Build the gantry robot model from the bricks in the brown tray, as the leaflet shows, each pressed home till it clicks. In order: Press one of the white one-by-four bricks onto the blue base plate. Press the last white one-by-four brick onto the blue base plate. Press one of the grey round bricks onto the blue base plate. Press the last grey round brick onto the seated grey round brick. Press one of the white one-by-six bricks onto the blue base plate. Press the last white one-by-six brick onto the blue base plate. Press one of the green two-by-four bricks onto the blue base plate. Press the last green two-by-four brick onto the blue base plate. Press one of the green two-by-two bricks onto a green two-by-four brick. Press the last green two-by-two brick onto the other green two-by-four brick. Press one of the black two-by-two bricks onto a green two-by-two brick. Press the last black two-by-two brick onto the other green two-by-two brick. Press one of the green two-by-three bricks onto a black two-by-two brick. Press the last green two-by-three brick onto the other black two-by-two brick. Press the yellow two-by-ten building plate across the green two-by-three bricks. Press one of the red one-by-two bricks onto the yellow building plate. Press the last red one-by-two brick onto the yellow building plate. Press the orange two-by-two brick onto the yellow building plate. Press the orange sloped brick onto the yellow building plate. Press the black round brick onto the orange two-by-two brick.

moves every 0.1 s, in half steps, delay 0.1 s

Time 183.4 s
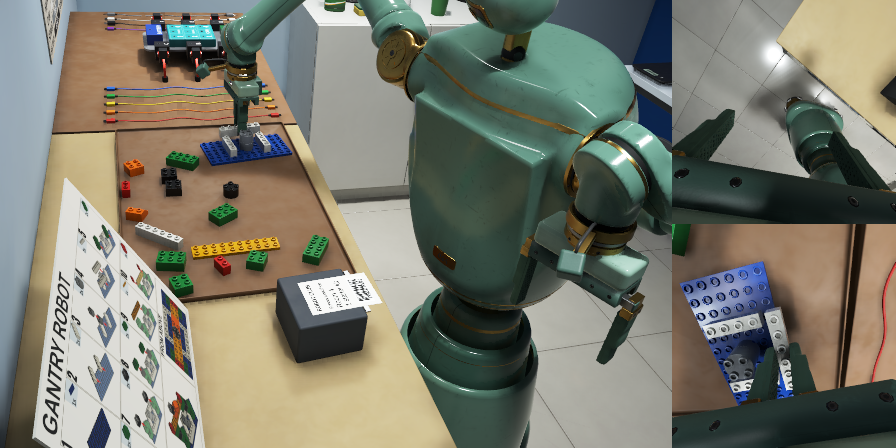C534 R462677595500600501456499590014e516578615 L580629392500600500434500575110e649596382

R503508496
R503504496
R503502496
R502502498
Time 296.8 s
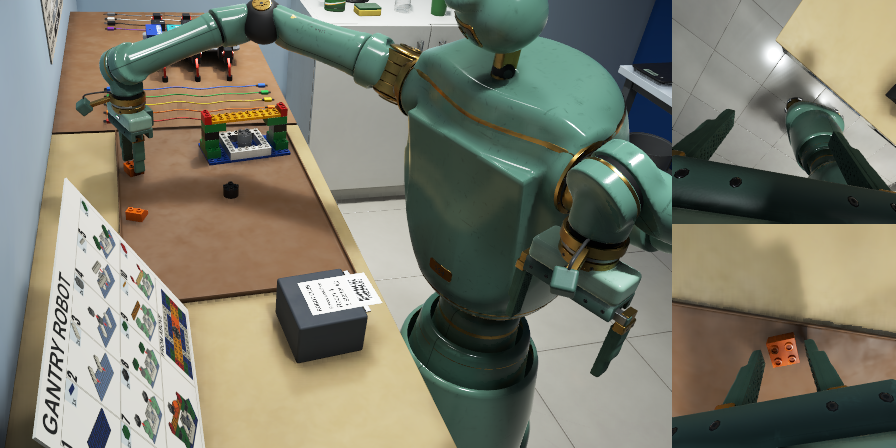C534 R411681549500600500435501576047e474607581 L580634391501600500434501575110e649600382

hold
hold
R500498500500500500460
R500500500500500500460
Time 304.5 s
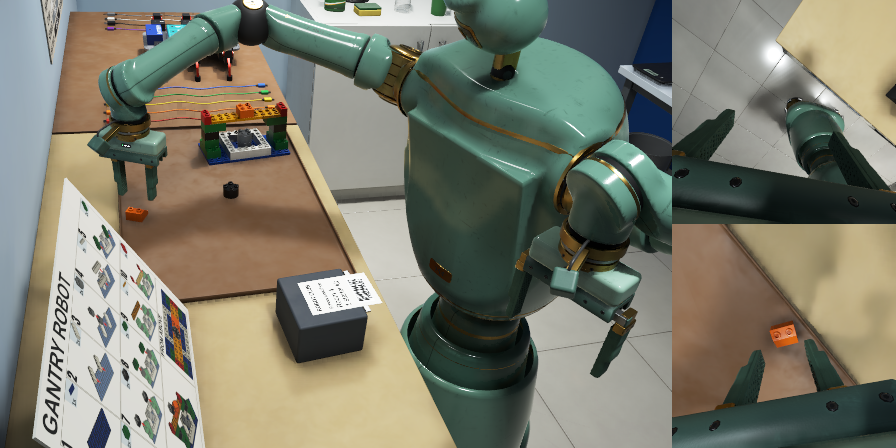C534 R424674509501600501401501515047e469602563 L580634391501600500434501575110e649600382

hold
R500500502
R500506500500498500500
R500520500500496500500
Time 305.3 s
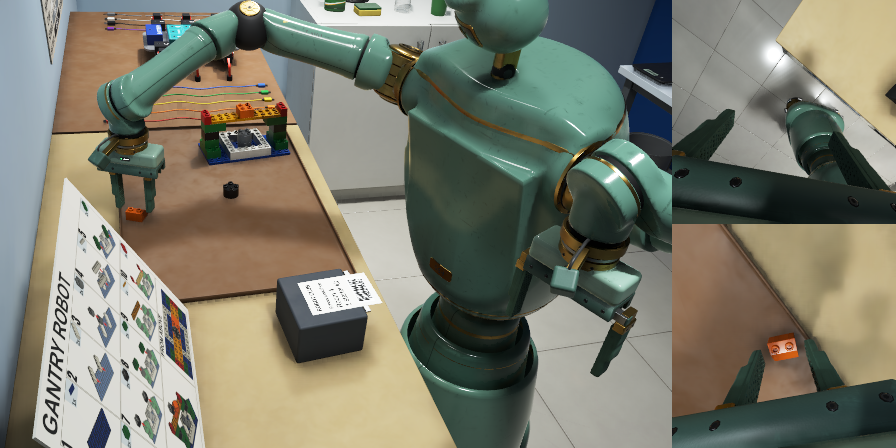C534 R423679508501600500401501511047e469604561 L580634391500600500434501575110e649600382

R500508500
R500502500
hold
R502498500500500502460
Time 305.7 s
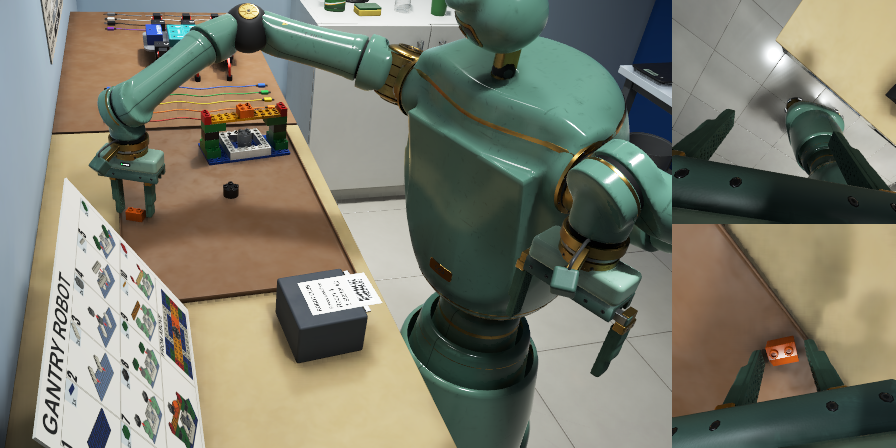C534 R423682508500600500401500511047e468605561 L580634391501600500434501575110e649600382

R502498500500500502460
R500498502500500500469
hold
hold
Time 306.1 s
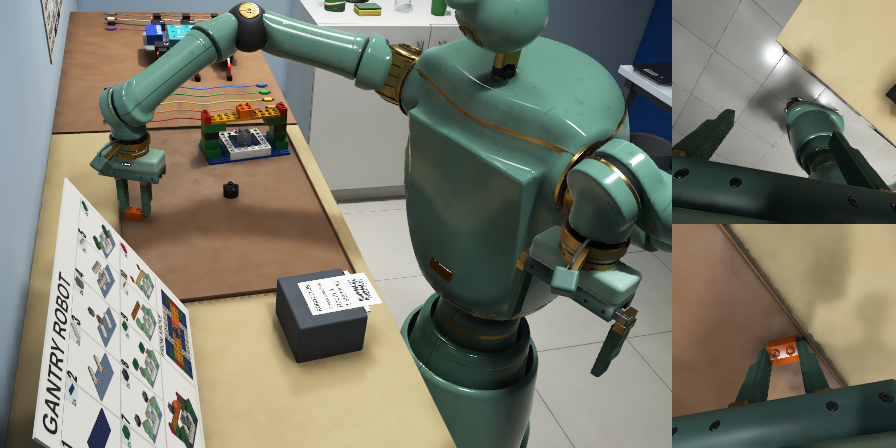C534 R423681508500600500401500511031e469604561 L580634392501600500434501575110e649600382

hold
R517480519500508500500
R532458545500516500500
R549448574500526500500
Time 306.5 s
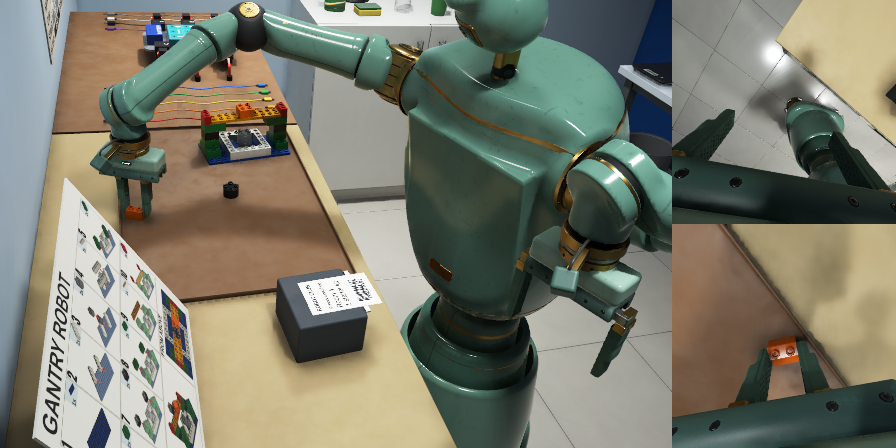C534 R424680510500600500401500513030e469603563 L580634391501600500434501575110e649600382

R562448595500534498500
R568450606501538496500e556504624
R572452607501538496500
R571452607501540496500
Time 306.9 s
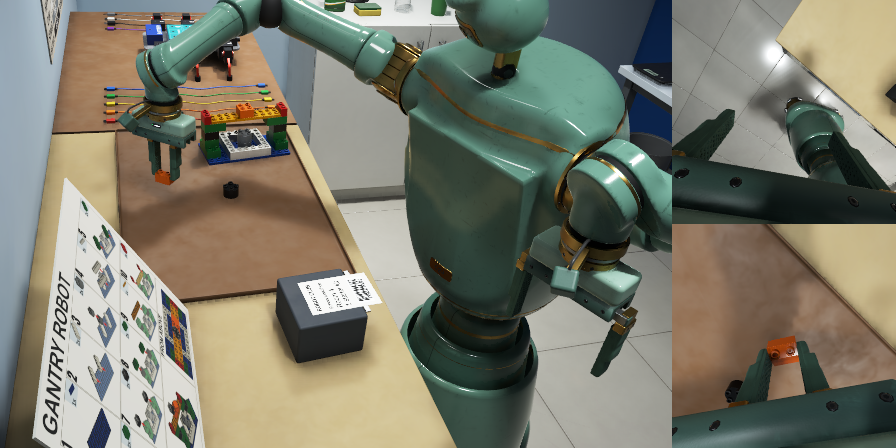C534 R436669529499600500407499535030e478600587 L580634392500600500434500575110e649600382

R573452607501540494500
R575454608503538494500
R574456605503538494500e569616558
R570460607503538496500e571588544
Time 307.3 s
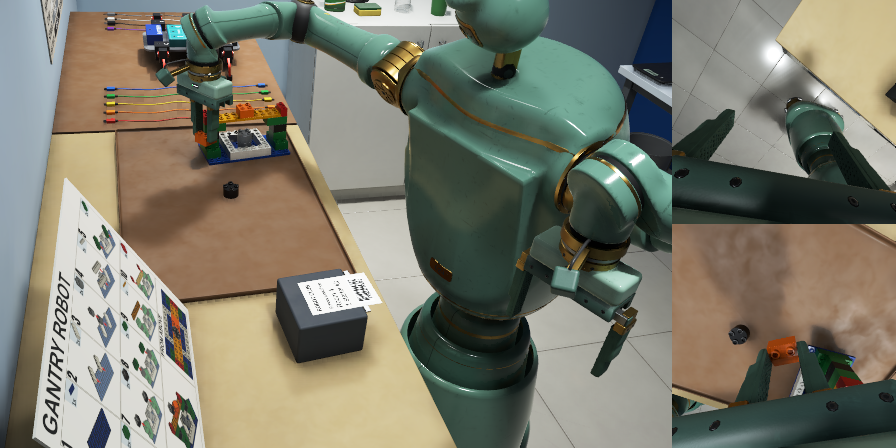C534 R451658552499600499421500561030e495617609 L580634392500600500434500575110e649600382

R569464611505538497500e577544543
R559470599505534497500e577498543
R551474585505532497500e581470544 Le500500500
R547478576502528498500e580464538 Le500500500
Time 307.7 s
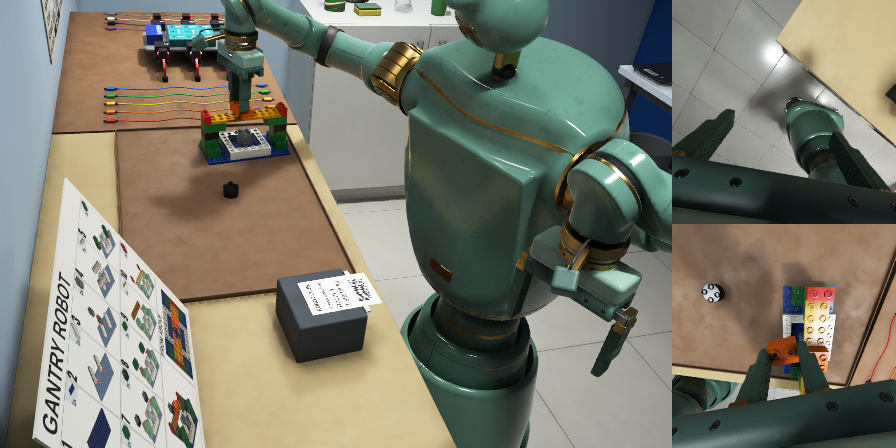C534 R464651573499600499440501580030e511630619 L580634392500600500434500575110e649600382

R541490563502522500500e572476526
R532510549502518500500e562492518
R517534528e537512507
R504542509e518524501
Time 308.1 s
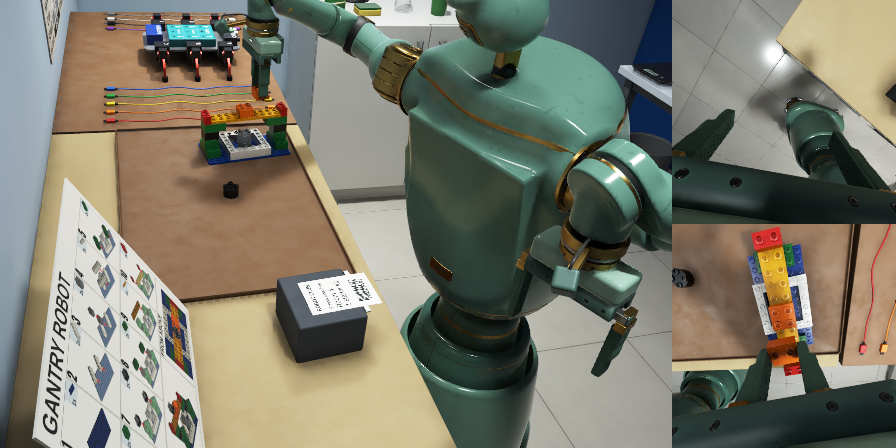C534 R473649587499600500455500589030e527625625 L580634392500600500434500575110e649600382

R500526500
R502508500
hold
hold
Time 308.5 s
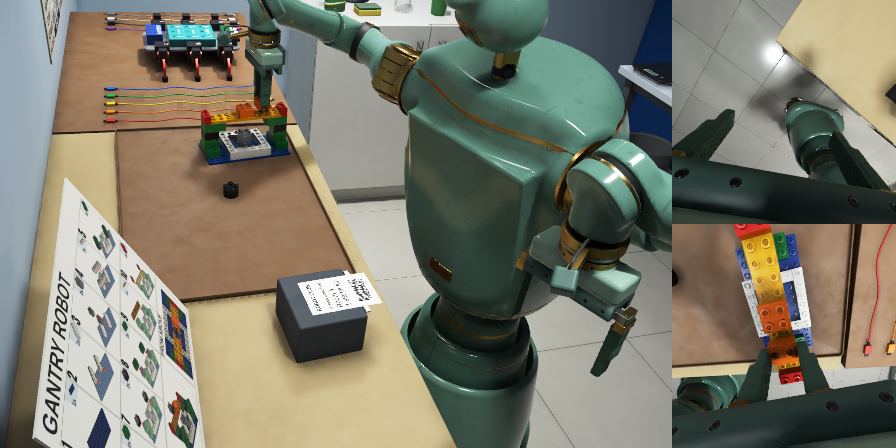C534 R474655588500600500455500590030e530629625 L580634392500600500434501575110e649600382

R494506497502500500500
R489512492
R491512494502500500500
R496510497
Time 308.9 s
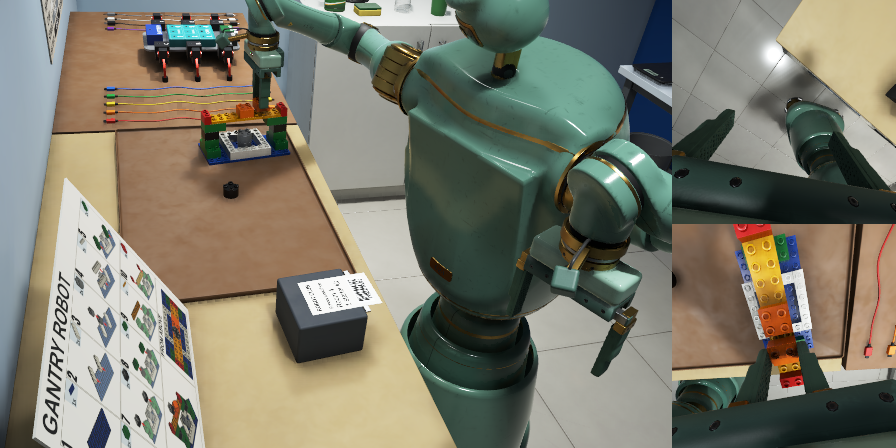C534 R473657587500600501455499590030e528629625 L580634392501600500434501575110e649600382

R498506500
R498502500
R498502500
R500504500
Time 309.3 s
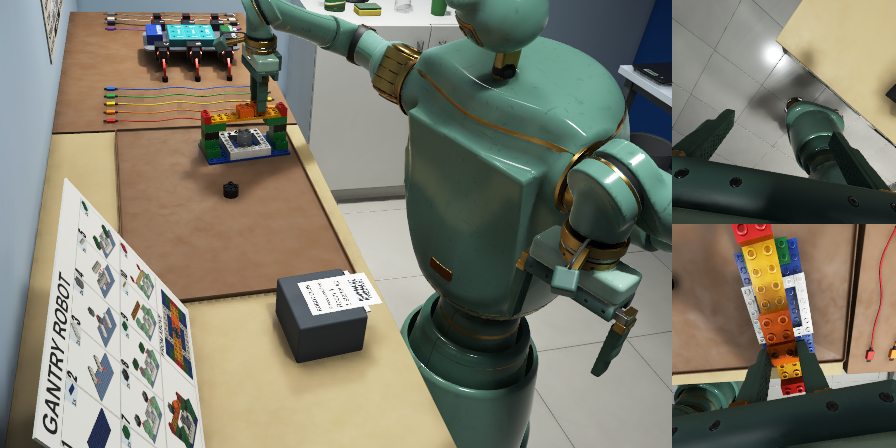C534 R472658587499600501455498590030e528630625 L580634392500600500434501575110e649600382

R500510500
R500514500
R500522500
R500528500
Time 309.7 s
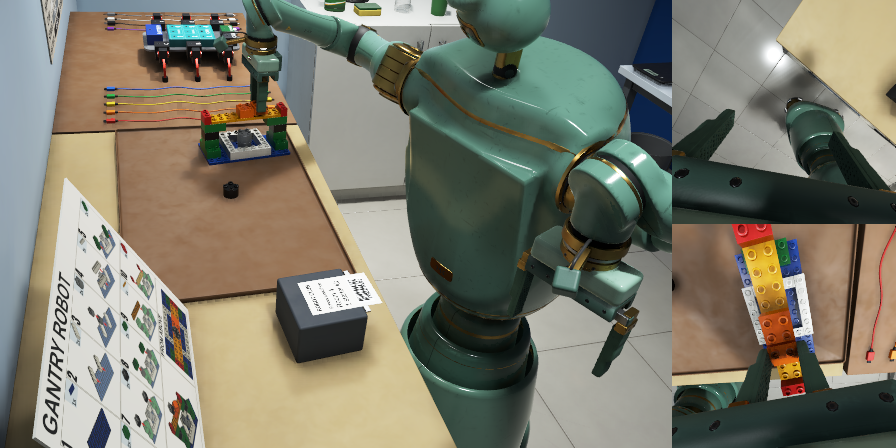C534 R472658587498600501455498590031e528630625 L581634391500600500434500575110e649600382

R500522500
R500518500
R500512500
R500508500
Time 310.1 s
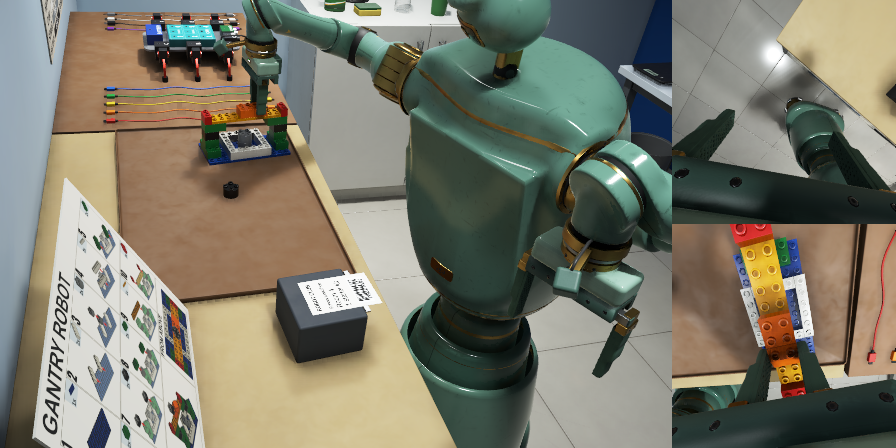C534 R472660587498600502456498590031e528631624 L581634391500600500434500575110e649600382

R500506500
hold
hold
R500500500500500500500
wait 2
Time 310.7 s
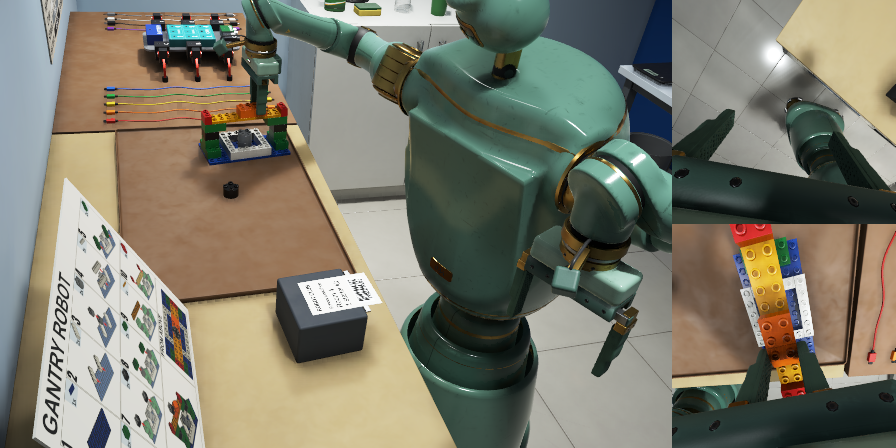C534 R472660586499600502456498590031e528631624 L580634392500600500434501575110e649600382

hold
R500500500500500500514
R500500500500500500508
hold
hold
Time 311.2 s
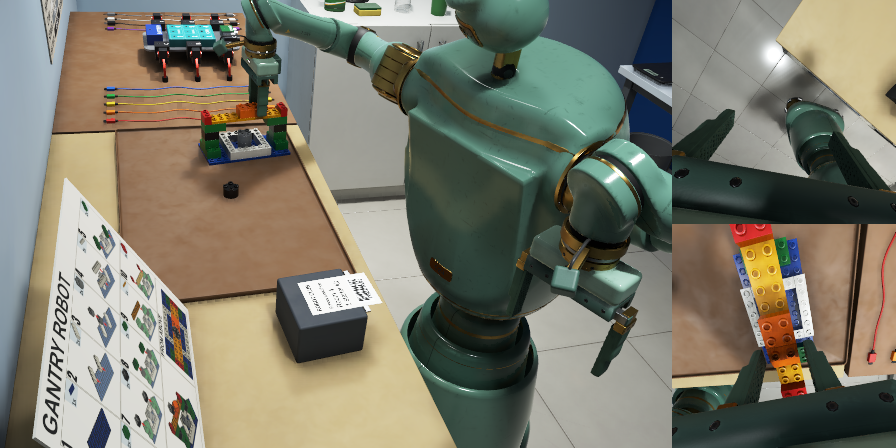C534 R472660586499600502455498590039e528631624 L580634392500600500434501575110e649600382

R502488502
R502460502498500498500
R500444492498498498500
R496460467500490500500
